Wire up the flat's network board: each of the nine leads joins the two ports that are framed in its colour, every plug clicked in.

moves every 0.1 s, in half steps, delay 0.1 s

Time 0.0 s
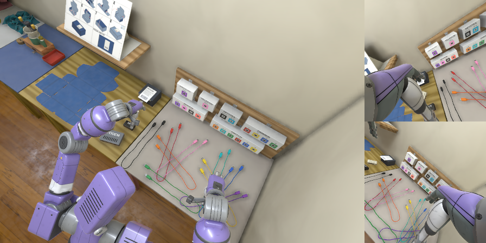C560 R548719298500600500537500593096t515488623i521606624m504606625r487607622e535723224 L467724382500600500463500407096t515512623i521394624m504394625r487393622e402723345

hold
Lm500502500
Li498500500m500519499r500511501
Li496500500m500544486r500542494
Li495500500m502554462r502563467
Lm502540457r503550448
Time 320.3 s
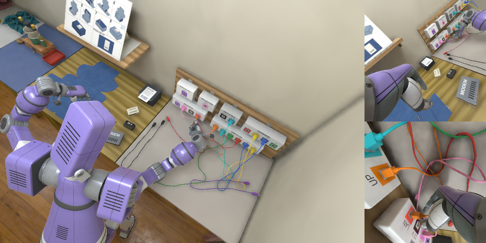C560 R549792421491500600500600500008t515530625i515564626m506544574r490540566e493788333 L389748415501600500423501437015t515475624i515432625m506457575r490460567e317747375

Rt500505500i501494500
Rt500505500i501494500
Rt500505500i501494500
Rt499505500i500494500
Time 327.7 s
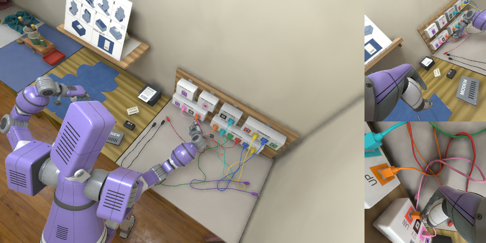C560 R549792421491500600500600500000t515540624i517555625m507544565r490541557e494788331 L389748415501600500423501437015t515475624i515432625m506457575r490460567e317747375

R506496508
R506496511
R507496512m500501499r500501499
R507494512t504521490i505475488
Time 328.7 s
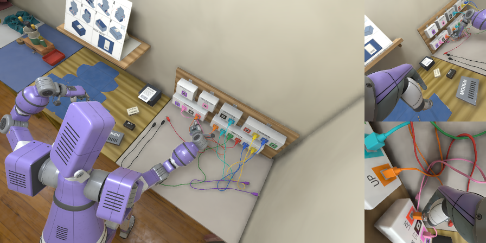C560 R549792421490501600499600499000t513545622i516555625m507545563r489543556e495787332 L389748414501600500423501437015t515475624i515432625m506457575r490460567e317747375

R513492510t504514495i504481492r500500501
R513492510t503508497i503486495m500500502r501499502
R511492512t502505498i502489496m500500503r501499503
Rt502506498i502488496m500500503r500499503
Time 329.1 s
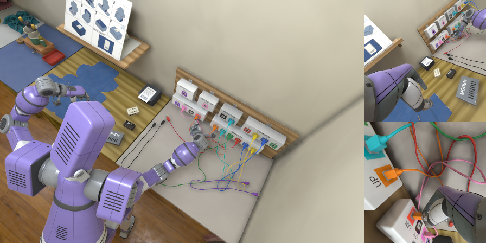C560 R550792421490501600499600499000t514545622i516556626m507544565r490542558e496787332 L389748414501600500423501437015t515475624i515432625m506457575r490460567e317747375

hold
Rt501502500i501492498m499499502
Rm499499503r500499502
Rt502502499
Rm500500502
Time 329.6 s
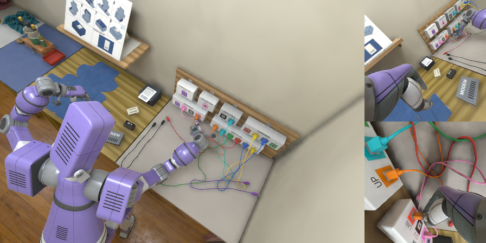C560 R551791421490501600499600499000t514544623i516555626m506543568r490541561e496787332 L389748414501600500423501437015t515475624i515432625m506457575r490460567e317747375

R506496515
R508494517
R512494519i501493497r500500501
hold
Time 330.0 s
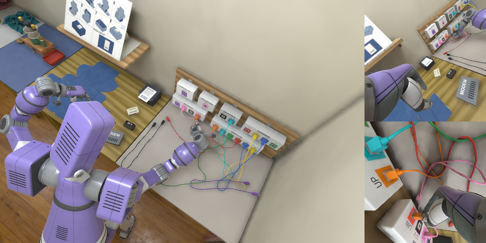C560 R551791421490501600499600499000t514543623i516555626m506544570r490541561e496787332 L389748414501600500423501437015t515475624i515432625m506457575r490460567e317747375

hold
hold
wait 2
R502502503500500500500
hold
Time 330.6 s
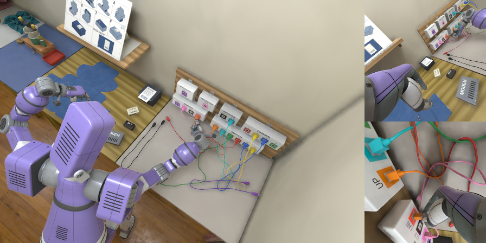C560 R551791421490501600499600498000t515544623i516555625m506544570r490541562e497787332 L389748414501600500423501437015t515475624i515432625m506457575r490460567e317747375

hold
Rt501505499i502493498
R500500507t501506498i502491497r500500499
R501502502500500500500t501507498i502490497m500500499
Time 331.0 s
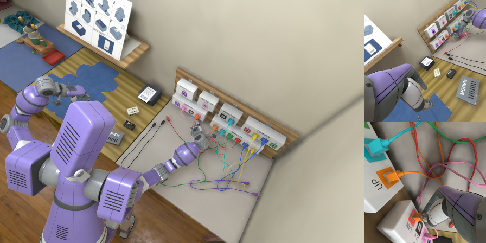C560 R551792421490502600499600498000t515544623i517554625m506544570r490541562e497787332 L389748415501600500423501437015t515475624i515432625m506457575r490460567e317747375

Rt501508497i502489496
R501500502t501510496i502488495r500500499
Rm500500499
Rt501511495i502487494m500500498r500500499
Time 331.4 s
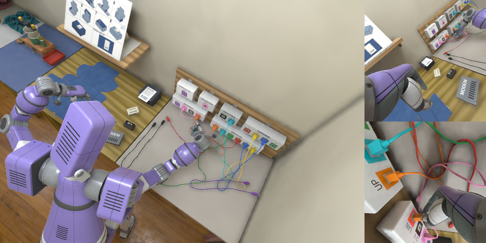C560 R551792420490502599499600498000t515543623i517554625m506544568r490541561e497787332 L389748415501600500423501437015t515475624i515432625m506457575r490460567e317747375

Rt501512495i502486494
R500500500t501513494i502485493r500501499
Rt501514494i502484493m500500499r500501499
Rt501515493r500501498
Rt501516492i500483491m500501499
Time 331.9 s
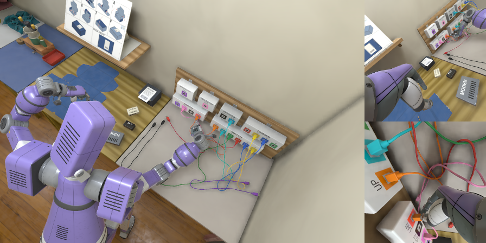C560 R551792420490502600499600498000t515543623i523553625m506544566r490542559e497787332 L389748415501600500423501437015t515475624i515432625m506457575r490460567e317747375

Rt502517492i497483491m500501499
R500498507t504515493
R502494516502500499500t504506497i502493497m500500502r500499502
R504490525504502499500t503491500i500507500m500499505r500498506
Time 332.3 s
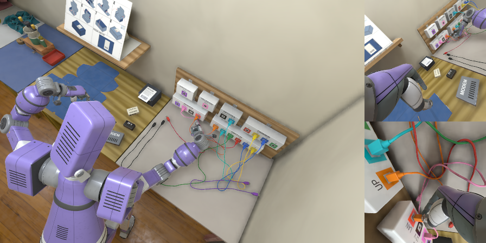C560 R552792421490502600500600498000t512542623i516554624m506545566r490542559e497787332 L389748414501600500423501437015t515475624i515432625m506457575r490460567e317747375

Rt503484501i499514501m500500505r500498507
Rt504482503i498513501m500499506
Ri498511501r500500503
R496500501t500497501m500500502
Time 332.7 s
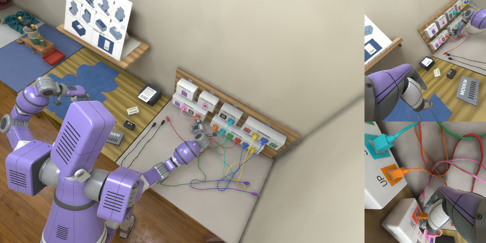C560 R552791424491500600500600500014t515526624i515568625m506543573r490540566e497786334 L389748415501600500423500437015t515475624i515432625m506457575r490460567e317747375

R492504493i500501500m500500501
R488510491t500502500i500498500
R486512491
R488508491
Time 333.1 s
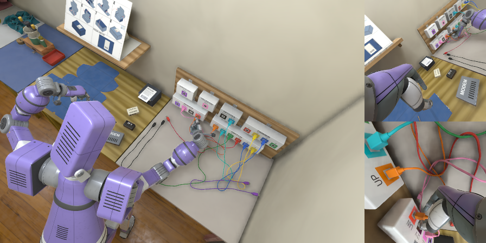C560 R550792422491500600500600500014t515527624i515568626m506543574r490540566e495788332 L389748415501600500423500437015t515475624i515432625m506457575r490460567e317747375

R494504495
hold
R500500500
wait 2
R500500500494496495500
R500498500487492490500
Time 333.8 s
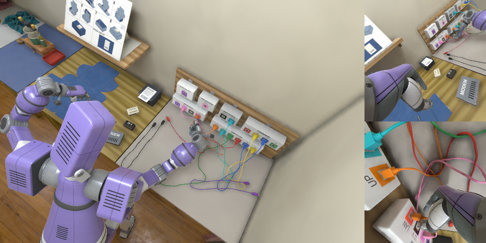C560 R549793421491500600500600500013t515527624i515568626m506543574r490540566e494788332 L389748415501600500423501437015t515475624i515432625m506457575r490460567e317747375

R501496502481488484500
R503496500474486479500
R503494500472486476500
R501492502472486476500
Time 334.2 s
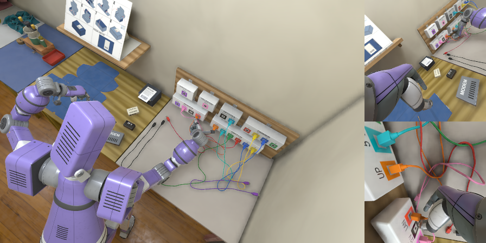C560 R549793421484517597513598485013t515527624i515568626m506543574r490540566e500784333 L389748415501600500423501437015t515475624i515432625m506457575r490460567e317747375

R500494503472486473500
R500496503472486473500
R501496502474488472500
R500494503476490471500
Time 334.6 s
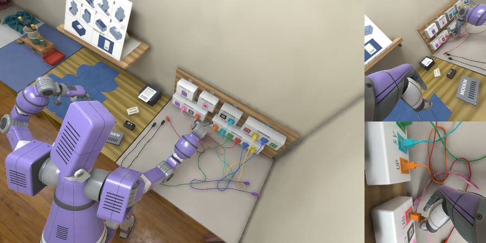C560 R549792422480539590534589469013t515527624i515568626m506543574r490540566e504780335 L389748415501600500423500437015t515475624i515432625m506457575r490460567e317747375

R498496501477490470500
R497494502478490467500
R497496502480492467500
R497496502482494466500
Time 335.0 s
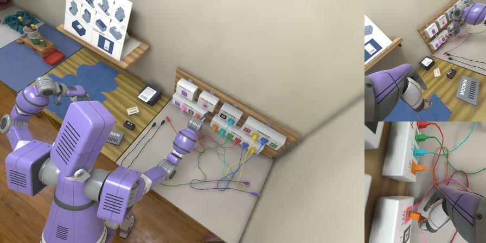C560 R549792422484556582552575459013t515527624i515568626m506543574r490540566e506778335 L389748415501600500423500437015t515475624i515432625m506457575r490460567e317747375

R497498502484496465500
R496498501482496463500
R494498502485496464500
R494498502488498461500
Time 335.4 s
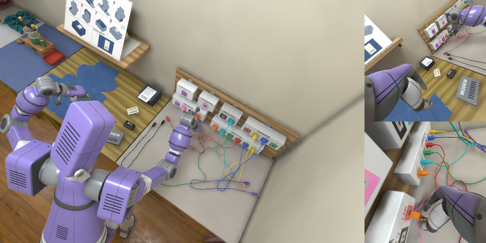C560 R549792421498569572572551453013t515527624i515568626m506543574r490540566e506778335 L389748415501600500423500437015t515475624i515432625m506457575r490460567e317747375

R494500502490500460500e500508490
R494500502491502462500
R496500501496504461500
R494502499498504461500
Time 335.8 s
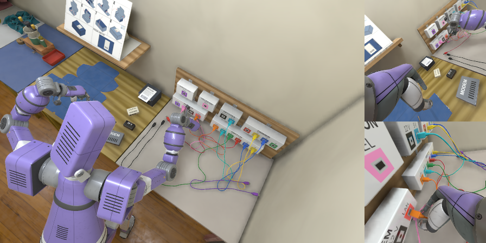C560 R548792422519572567583525450013t515527624i515568626m506543574r490540566e505780333 L389748415501600500423500437015t515475624i515432625m506457575r490460567e317747375

R494502499499504466500
R496500501502506469500
R496502501502506476500
R497504500501504482500
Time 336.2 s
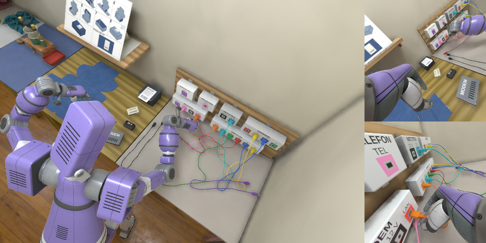C560 R548792422538565566585505447013t515527624i515568626m506543574r490540566e503783332 L389748415501600500423501437015t515475624i515432625m506457575r490460567e317747375

hold
R500500500
hold
hold
hold
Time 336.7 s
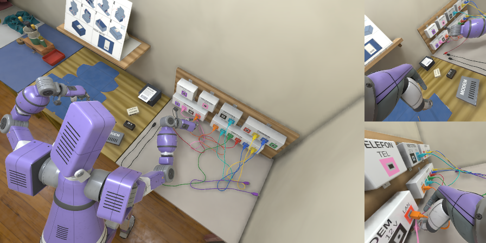C560 R548792422542562566584500446013t515527624i515568626m506543574r490540566e503783332 L389748415501600500423501437015t515475624i515432625m506457575r490460567e317747375

R497496502
R495494504t500502500i500498500
R495494504t500504500i500496500
hold
Rt500504500i500496500
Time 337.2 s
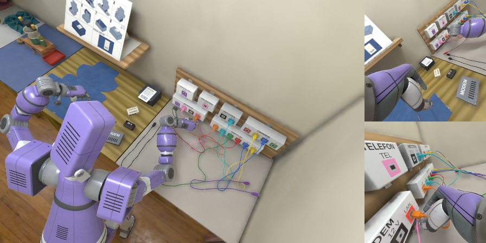C560 R547791422542562566584500446009t515530624i515565626m506543574r490540566e502783332 L389748415501600500423500437015t515475624i515432625m506457575r490460567e317747375

Rt500503500i501496500
Rt500503500i501496500
Rt500504500i501496500
Ri500496500
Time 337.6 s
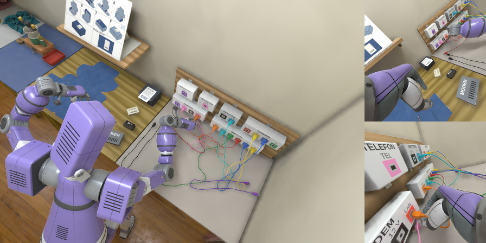C560 R547791422542562566584500446003t515534624i516561626m506543574r490540566e502783332 L389748415501600500423501437015t515475624i515432625m506457575r490460567e317747375

Rt500504500i500496500
Rt500504500i500496500
Rt500499500i501495500
Rt500501499i500497499
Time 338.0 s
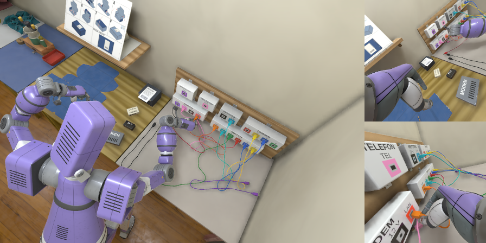C560 R547791422542562566584500446000t515537625i516558626m506543574r490540566e502783332 L389748415501600500423501437015t515475624i515432625m506457575r490460567e317747375

R500500500502500499500t501512496i502488495m500500498r500500498
Rt502523491i503480490m500500497r500500497
Rt503528487i505473486m500500497
R501500502500500500500m500500497r500500497
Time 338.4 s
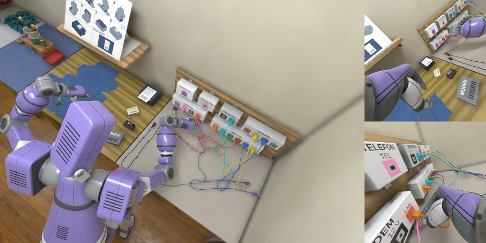C560 R547791421543562566584500445000t517539624i522555626m506543572r490540564e502783332 L389748415501600500423501437015t515475624i515432625m506457575r490460567e317747375

Rm500500497r500500497
Rm500500497
R500500503t504526488m500500497r500501497
R503502500m500500497
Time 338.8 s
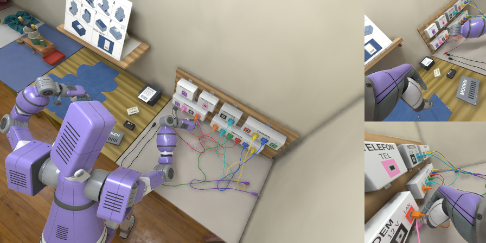C560 R547791422543562566584500445000t514539623i517555625m506543569r490540561e502783332 L389748415501600500423501437015t515475624i515432625m506457575r490460567e317747375

R506502501
R506502505m500500497r500501497
R506502511
R505500514
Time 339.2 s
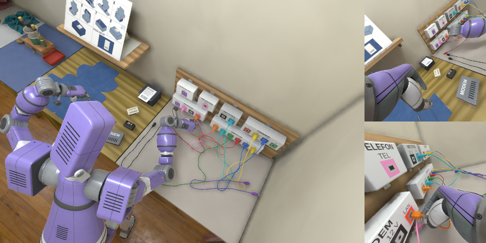C560 R548791422543562566584500445000t513539623i517555625m506544565r490542558e503783332 L389748415501600500423501437015t515475624i515432625m506457575r490460567e317747375

R505500516m500501498r500501499
hold
hold
R505502514
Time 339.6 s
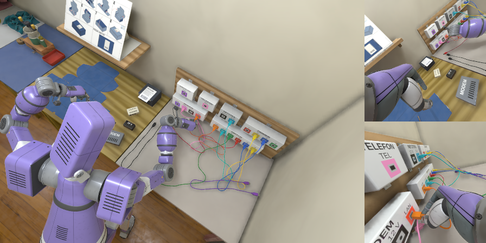C560 R548791422543562565583500445000t511539623i517555625m506545563r490543556e502782333 L389748414501600500423501437015t515475624i515432625m506457575r490460567e317747375

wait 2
R505502516
R506502518
R507502520
R508500521
hold
